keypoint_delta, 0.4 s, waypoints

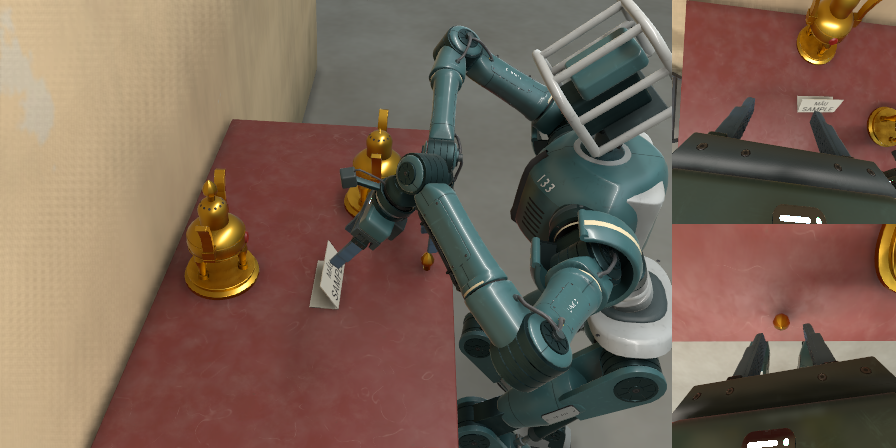R 197 935 1075, -1 100 1, -12 -1 99, 52. L 17 763 862, -54 82 17, 30 -1 95, 78. Base. Camera 1021, 0 64 77, 100 0 0

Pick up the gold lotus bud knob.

R501502497500499498500500498 L485495442484504479514502472 B500500500
